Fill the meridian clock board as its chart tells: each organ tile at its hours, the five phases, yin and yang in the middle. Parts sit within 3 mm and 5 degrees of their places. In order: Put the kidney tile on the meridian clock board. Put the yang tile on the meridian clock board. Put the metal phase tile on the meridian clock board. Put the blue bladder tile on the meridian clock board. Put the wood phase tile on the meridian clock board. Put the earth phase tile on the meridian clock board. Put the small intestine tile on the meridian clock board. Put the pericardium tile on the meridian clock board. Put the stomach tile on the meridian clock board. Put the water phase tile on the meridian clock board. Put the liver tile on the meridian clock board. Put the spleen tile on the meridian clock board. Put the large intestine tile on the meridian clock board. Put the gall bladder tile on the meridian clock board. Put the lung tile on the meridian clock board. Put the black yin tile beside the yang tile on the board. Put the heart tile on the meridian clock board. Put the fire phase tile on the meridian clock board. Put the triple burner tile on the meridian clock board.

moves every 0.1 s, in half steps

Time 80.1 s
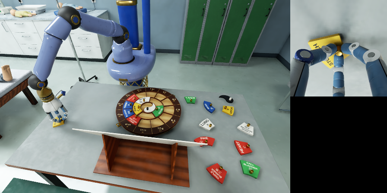C540 R372650392500600500569500427009t500488647i512507648m490506648e411533439

Rt500507496i490494494m510494493
R500496500t500509495i489493493m512493492
R500484500e510490501
R504468500500498500500i489494494m511494494
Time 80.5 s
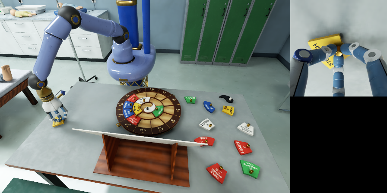C540 R372648392500600500568500427007t500488646i511506646m491505646e412532439

R516454501500492500500m510494494
R534448502500486500500
R562458502500474500500
R586472502500462500500
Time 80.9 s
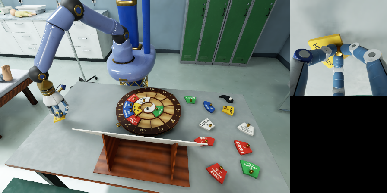C540 R380639392500600499576500435007t500488646i511506646m491505646e417523442

R606484501502454500500
R616494501502448500500
R620498502502446498500
R620498502500446498500
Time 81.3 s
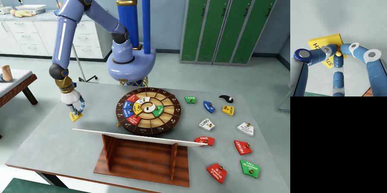C540 R401637392499600500593501463007t500488646i510506646m491505646e427515444

R618498502500448500500
R620500504502448500500
R620500502502448498500
R620500502502448498500
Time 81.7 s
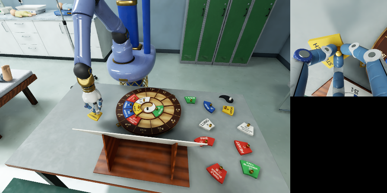C540 R430637393499600500600501507007t500488646i510506646m491505646e437511444

R618498502500446498500e552492495
R618500504500448498500e553496493
R620500502500448498500
R618498502502448500500
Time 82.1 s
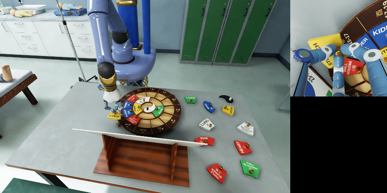C540 R456637394499600500589500545007t500488646i510506646m491505646e448510442

R620498502502446500500
R620500504500448498500
R618500502500448498500
R618500502500448498500
